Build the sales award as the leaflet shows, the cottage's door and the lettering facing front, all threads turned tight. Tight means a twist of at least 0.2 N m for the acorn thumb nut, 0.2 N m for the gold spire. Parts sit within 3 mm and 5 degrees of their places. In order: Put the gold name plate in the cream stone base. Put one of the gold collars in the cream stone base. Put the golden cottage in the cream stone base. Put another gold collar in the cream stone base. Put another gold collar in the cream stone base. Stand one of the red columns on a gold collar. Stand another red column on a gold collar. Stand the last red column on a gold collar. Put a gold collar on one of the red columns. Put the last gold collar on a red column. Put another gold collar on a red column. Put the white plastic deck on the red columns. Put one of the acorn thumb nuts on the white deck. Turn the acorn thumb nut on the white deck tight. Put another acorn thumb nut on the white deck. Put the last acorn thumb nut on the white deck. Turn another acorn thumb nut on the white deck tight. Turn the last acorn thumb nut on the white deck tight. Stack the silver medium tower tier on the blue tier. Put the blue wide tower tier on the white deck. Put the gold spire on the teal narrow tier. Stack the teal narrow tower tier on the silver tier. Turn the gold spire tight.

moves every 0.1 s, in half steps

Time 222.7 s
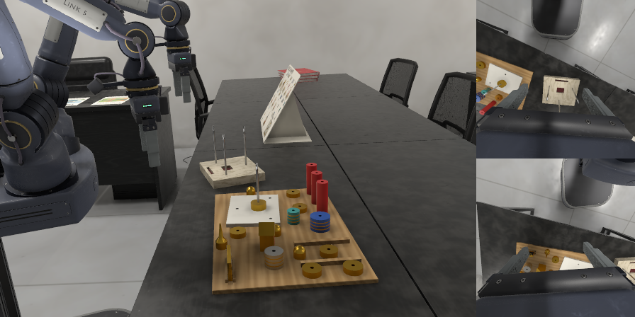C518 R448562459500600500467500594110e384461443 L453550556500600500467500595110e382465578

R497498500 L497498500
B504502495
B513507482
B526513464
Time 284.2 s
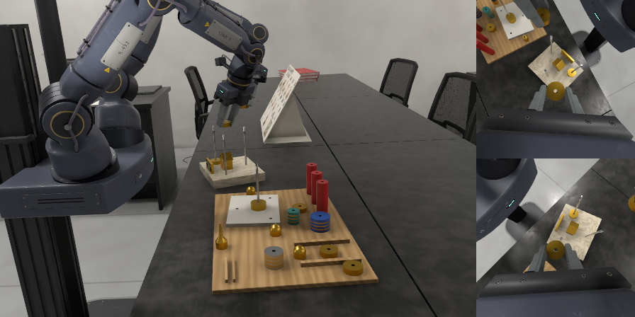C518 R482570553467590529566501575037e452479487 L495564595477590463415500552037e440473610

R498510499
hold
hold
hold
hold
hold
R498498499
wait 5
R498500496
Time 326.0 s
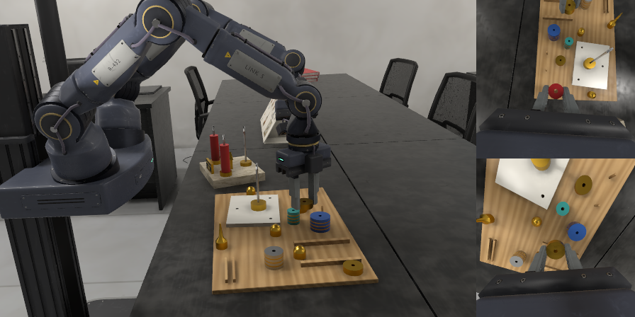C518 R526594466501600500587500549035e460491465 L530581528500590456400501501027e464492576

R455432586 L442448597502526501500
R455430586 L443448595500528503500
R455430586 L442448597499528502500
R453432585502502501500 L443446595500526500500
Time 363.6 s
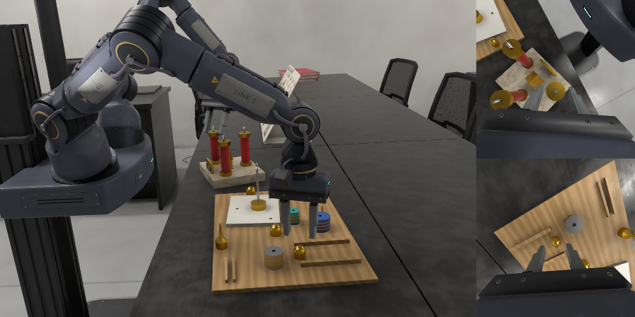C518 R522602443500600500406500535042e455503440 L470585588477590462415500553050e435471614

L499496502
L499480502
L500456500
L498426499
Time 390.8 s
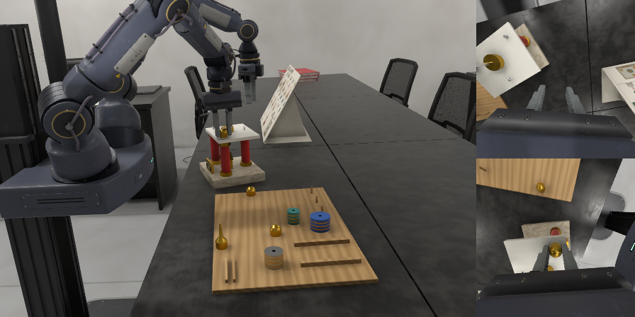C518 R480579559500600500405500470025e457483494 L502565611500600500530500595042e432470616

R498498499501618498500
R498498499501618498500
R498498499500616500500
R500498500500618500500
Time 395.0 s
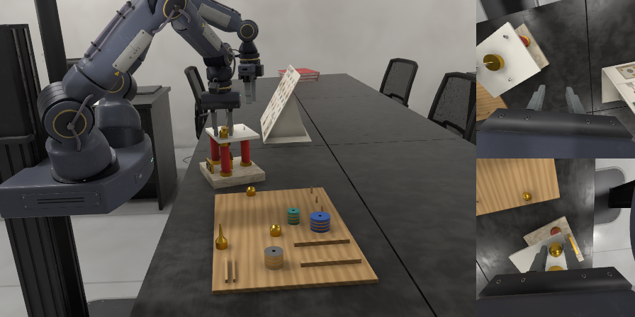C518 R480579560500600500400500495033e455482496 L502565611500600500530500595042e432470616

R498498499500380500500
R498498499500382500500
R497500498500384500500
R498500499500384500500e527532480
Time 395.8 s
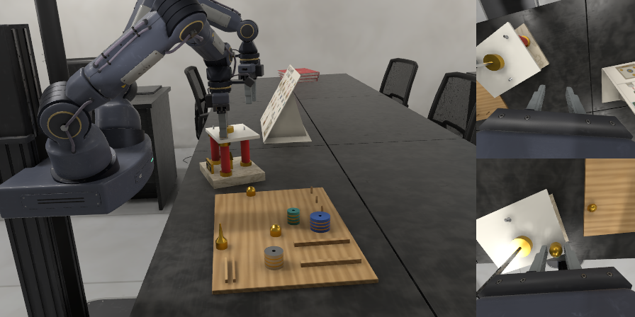C518 R480579559500600500515500401033e465493488 L502565611500600500530500595042e432470616

R498500499500382500500e522534486
R498500499500390500487
R498498499500426500500
R498498499500476500500
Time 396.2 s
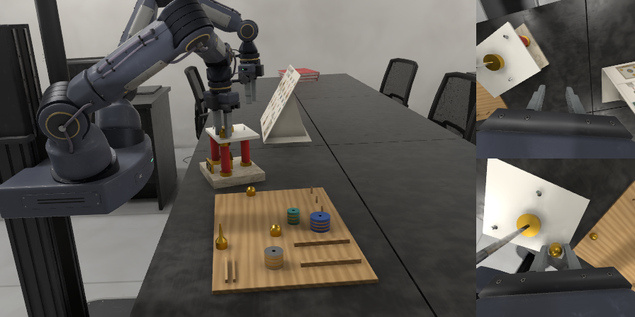C518 R480579559500600500571500429033e468498485 L502565611500600500530500595042e432470616

R498498499500540500500
R498498499500588500500
R498498499500612500500e485476511
R498498499501620498500
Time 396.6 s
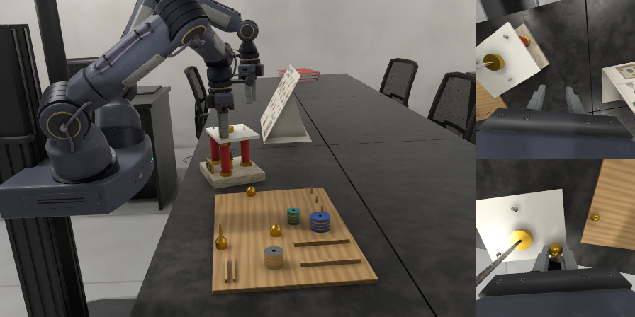C518 R480579559500600500517500401025e466495487 L502565611500600500530500595042e432470616

R498498499501620498494
R498498499500618500500
R497498500500620500500
R497498500500616500500e481478519
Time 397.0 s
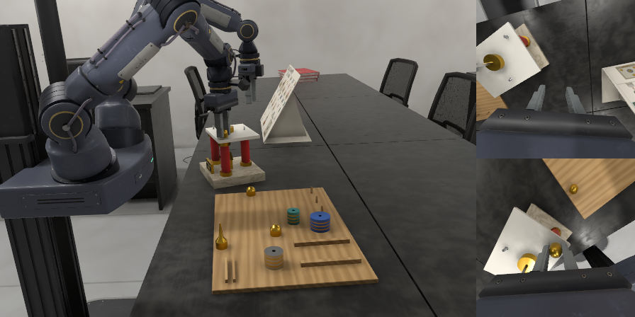C518 R480579559500600500438500421025e461489490 L502565610500600500530500595042e432470616

R497498500500620500500
R497498500501618498500 L498498499
R497498500501618498500
R497498500500620500500
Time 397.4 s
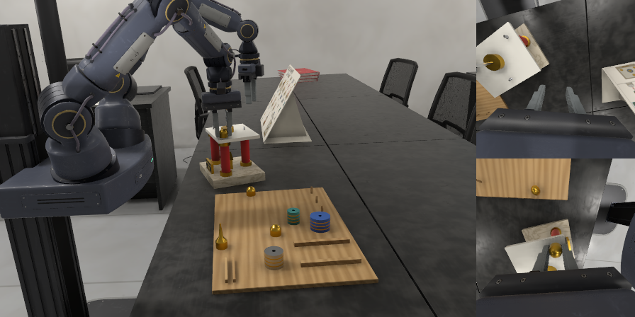C518 R480579559500600500400500493025e457483494 L502565610500600500530500595042e432470616

R499498502500618500500
R499498502501616498500
R499498502501616498500e479484522
R500498500501620498500
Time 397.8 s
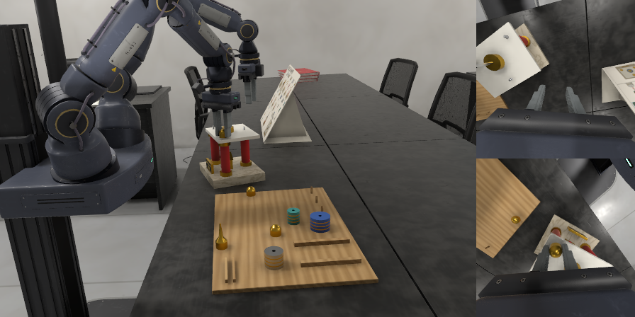C518 R480579559500600500428500569025e451479499 L502565610500600500530500595042e432470616

R500498500501620498500
R500498500500618497500
R500498500500616497500
R500498500501618498500
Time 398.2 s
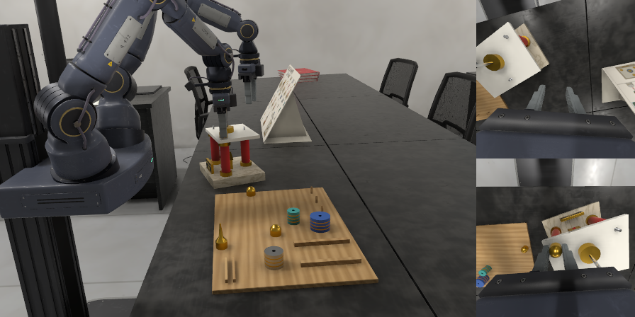C518 R480579559500600500502500600025e446476505 L502565611500600500530500595042e432470616

R500498500501620498500
R500498500501620498500
R500498500501620498500
R500498500501618498500
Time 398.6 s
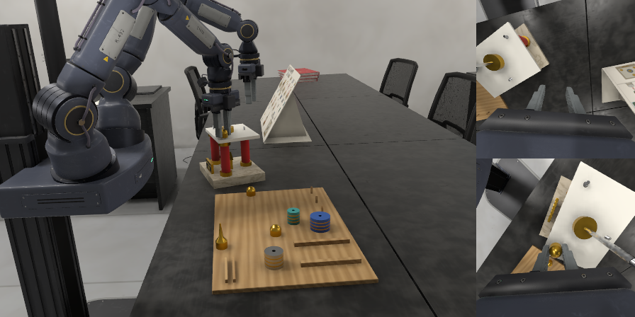C518 R480579559500600500576500565025e440473511 L502565611500600500530500595042e432470616

R498498499501618498500e474496528
R498498499501620498500
R498498499501618498500
R498498499501612498510
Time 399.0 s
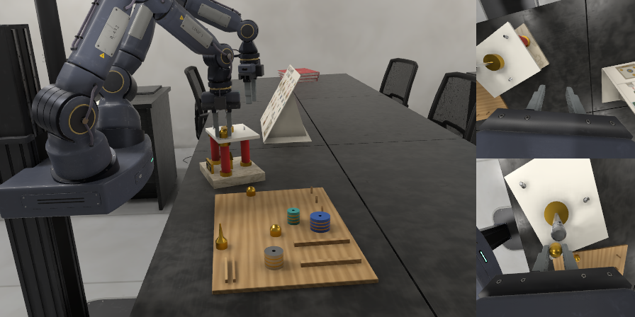C518 R480580559500600500599500487025e434473517 L502565611500600500530500595042e432470616

R498498499498574499508
R498498499498532499500
hold
hold
hold
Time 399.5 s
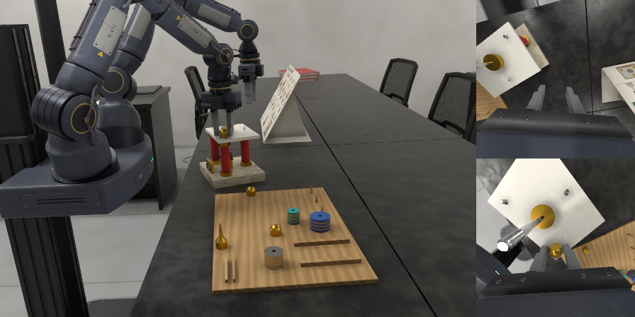C518 R480579560500600499593499464033e431473521 L502565611500600500530500595042e432470616

hold
R498498496500456500500
R498498496500412500500
R500498497500390500500
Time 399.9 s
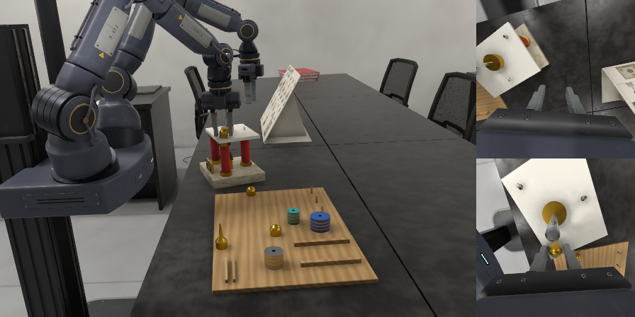C518 R480579559501600499600499493033e433473518 L502565611500600500530500595042e432470616

R498500499500390500500
R498498499500390500500
R497498498499390502500
R498498499499388502500
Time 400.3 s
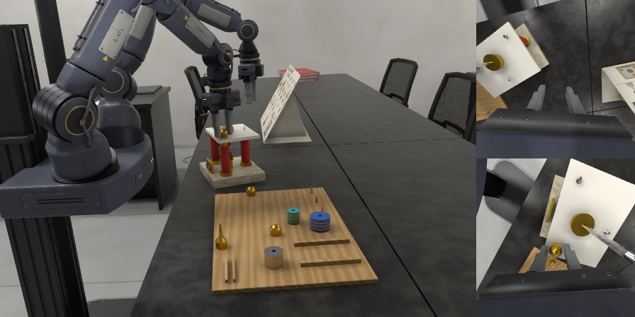C518 R480579559500600499569500573033e439473512 L502565611500600500530500595042e432470616

R498500499500388500500e535512466
R498500499500390500500
R497500498499390502500
R498498499499390502500
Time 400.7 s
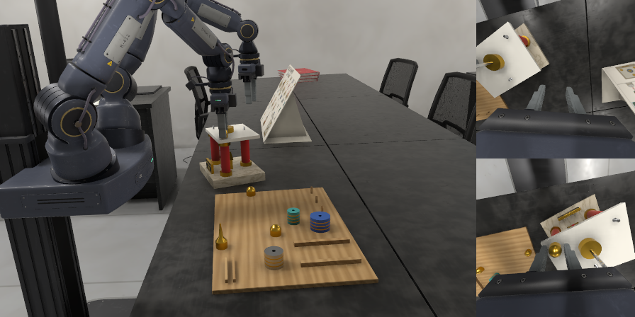C518 R480579560500600499497501600033e445476506 L502565611500600500530500595042e432470616

R498498499500390500500
R497498498500392500500
R497500498500392500500
R498500499499390502500
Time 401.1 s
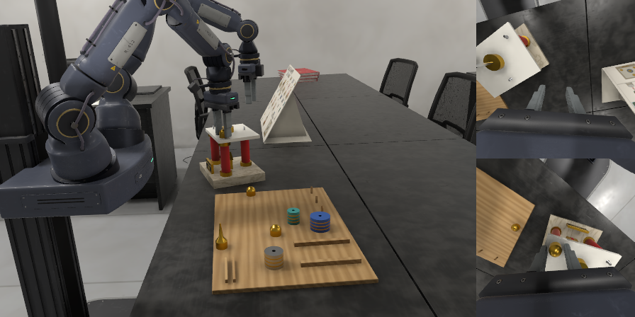C518 R480579560501600500428501570033e450478500 L502565611500600500530500595042e432470616

R498500499499388502500
R498498499500388500500
R497498498500390500500
R497498498500392500500e529524474
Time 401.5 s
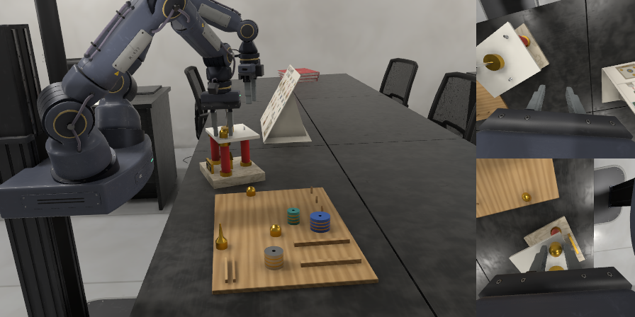C518 R480579560501600500400501498033e455482496 L502565611500600500530500595042e432470616

R500500497500390500500
R500500497500388500500
R498500499499390502500
R497498500499390502500
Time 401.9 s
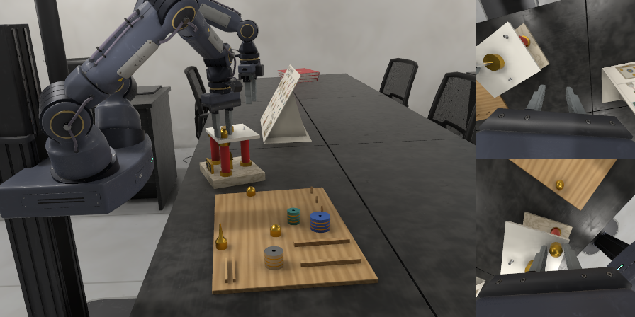C518 R480579559500600500424500435033e460487491 L502565611500600500530500595042e432470616

R498498499500390500500
R497498498500388500500
R497500498500390500500
R498500499500388500500e522532484
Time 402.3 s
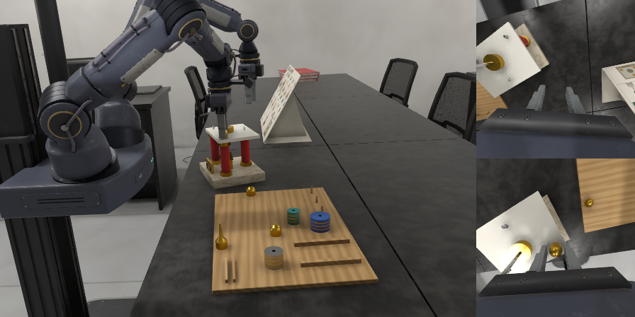C518 R480579559500600499501499400033e464492488 L502565611500600500530500595042e432470616

R498498499500388500500
R500498497500388500500
R498498499500398500487
R498500499500430500500
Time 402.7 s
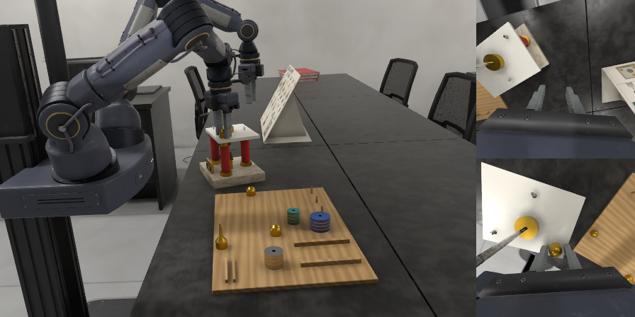C518 R480579560501600500569499427033e468497486 L502565611500600500530500595042e432470616

R498500499500478500500
R497498498500540500500
R497498498500588500500e490482507
R498498499500616500500
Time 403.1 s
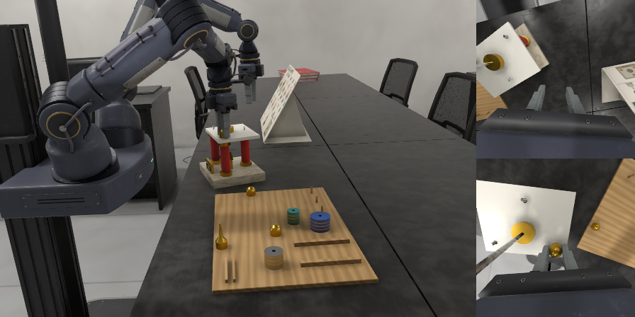C518 R480579559500600500549500413025e467496486 L502565611500600500530500595042e432470616

R498498499501618498500
R498498499501618498495
R497498500500618500500e482476514
R497498500500618500500
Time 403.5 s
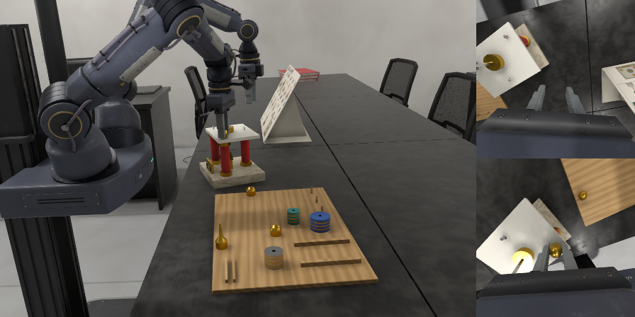C518 R480580559500600500459500409025e463491489 L502565610500600500530500595042e432470616

R497498500501620498500
R497498500501620498500
R497498500501618498500
R497498500501620498500
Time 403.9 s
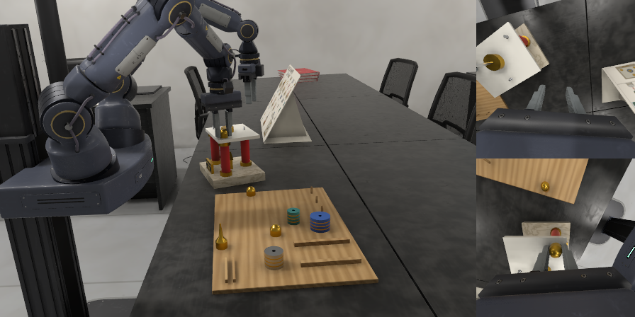C518 R480580559500600499408500461025e458485493 L502565610500600500530500595042e432470616

R497498500501618498500
R499498502501618498500e480482520
R499498502501620498500
R499498502501618498500
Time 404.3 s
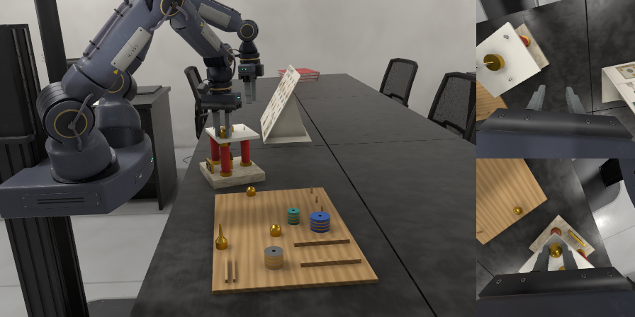C518 R480580559500600500414500551025e454481497 L502565610500600500530500595042e432470616

R500498500501618498500
R500498500501620498500
R500498500500620497500
R500498500500618497500
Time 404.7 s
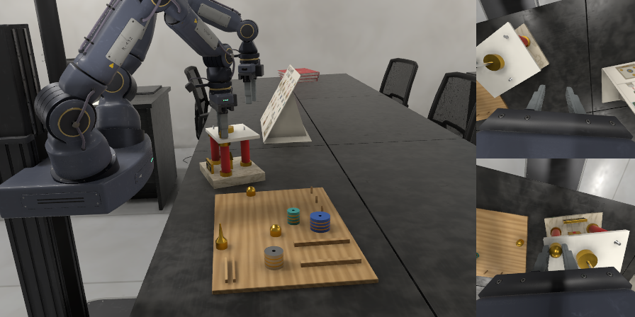C518 R480580559500600500479500598025e448477503 L502565611500600500530500595042e432470616

R500498500501616498500
R500498500501620498500
R500498500501618498500
R500498500501616498500e476492527
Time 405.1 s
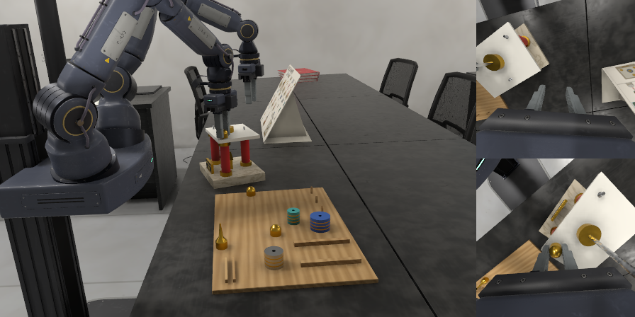C518 R480580559500600500559500580025e442474509 L502565611500600500530500595042e432470616

R500498500501618498500
R500498500501618498500
R498498499501618498500
R498498499501618498500
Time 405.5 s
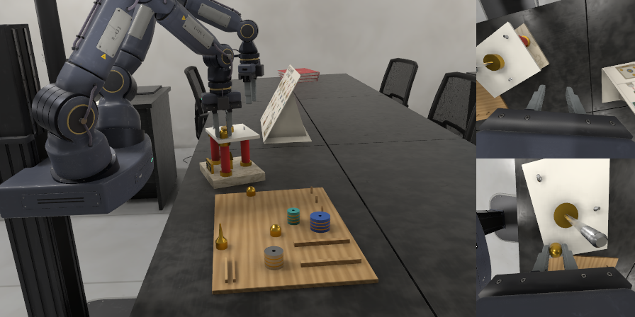C518 R480580559500600500598500520025e436473515 L502565611500600500530500595042e433470616

R498498499500610497510
R498498499498574499508
R498498499500532500500
R498498499501506498500
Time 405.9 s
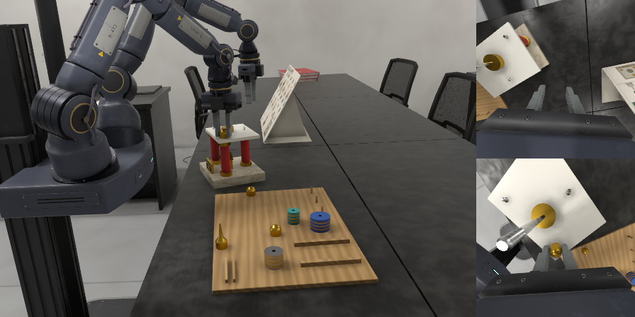C518 R480580559500600499594500467025e432473521 L502565611500600500530500595042e432470616

hold
hold
hold
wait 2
R498498496500454500500
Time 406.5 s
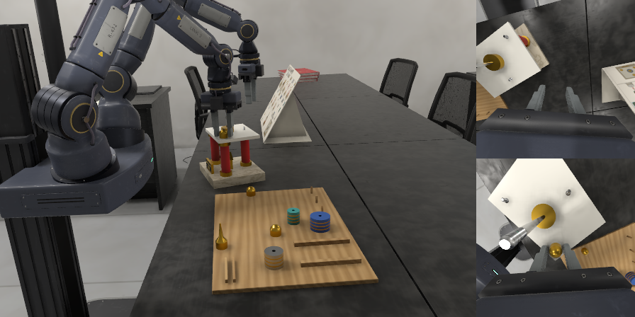C518 R480580560501600500594499467033e431473520 L502565611500600500530500595042e432470616

R497498498500408500500
R500498497499382502500
R498498499499382502500
R498498499500384500500e535508461
